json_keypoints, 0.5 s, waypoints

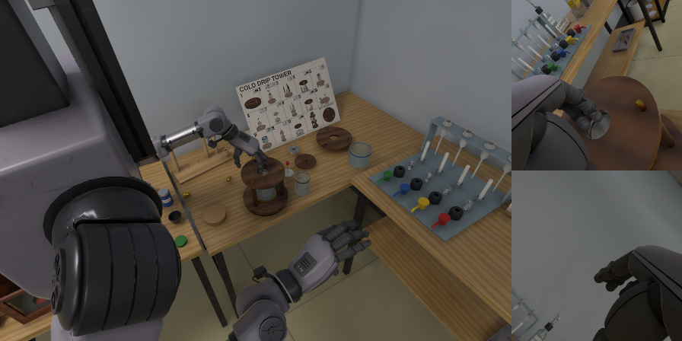R 399 -185 339, 87 -8 -49, 50 20 84, 96, tips 15 -12 123, 26 105 124, 5 106 125, -16 106 122, -40 102 103. L 417 328 175, 1 0 -100, -74 68 -1, 71, tips 15 -4 124, 24 -90 126, 5 -90 125, -11 -40 65, -27 -38 58. Base. Camera 116 -435 925, 28 67 -69, 88 -47 -10
{"right": {"points": [295.1, -176.0, 398.4, 370.0, -197.0, 290.2, 427.9, -173.6, 387.9], "thumb": [15.0, -12.1, 123.1], "index": [25.9, 105.4, 124.4], "middle": [5.0, 106.3, 125.3], "ring": [-16.1, 106.2, 121.7], "little": [-39.7, 102.0, 103.2]}, "left": {"points": [415.6, 328.1, 295.2, 383.0, 359.3, 175.0, 450.4, 297.5, 175.5], "thumb": [15.0, -3.5, 124.5], "index": [24.4, -90.0, 125.5], "middle": [5.0, -90.1, 125.1], "ring": [-11.3, -40.1, 64.8], "little": [-27.2, -38.3, 57.9]}, "base": [0.0, 0.0, 0.000]}

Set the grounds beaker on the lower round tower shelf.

{"right": {"points": [295.6, -175.5, 398.5, 370.5, -196.3, 290.2, 428.5, -173.2, 388.0]}, "left": {"points": [562.4, 259.4, 312.7, 530.6, 295.5, 192.6, 594.1, 223.1, 192.7], "thumb": [14.9, -0.7, 124.5], "index": [24.6, -92.5, 125.5], "middle": [5.0, -92.6, 125.2], "ring": [-11.3, -40.2, 66.0], "little": [-27.4, -38.0, 59.0]}, "base": [-0.2, 0.1, 0.000]}
